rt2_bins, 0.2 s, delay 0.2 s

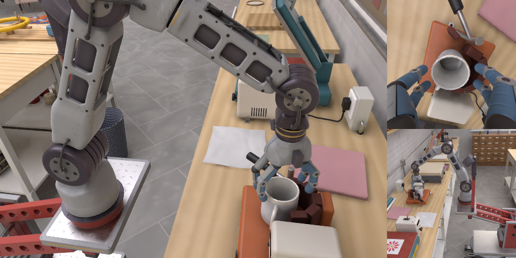R 811 -9 165, 1 0 -100, 94 35 1, 90, tips 18 -53 146, 18 53 146, -18 53 146, -18 -52 146. Base. Camera 733 -533 693, -19 80 -58, 98 19 -6

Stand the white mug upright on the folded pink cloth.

0 128 128 126 128 128 126 90 128 123 128 128 137 128 128 137 128 128 120 128 128 128 128
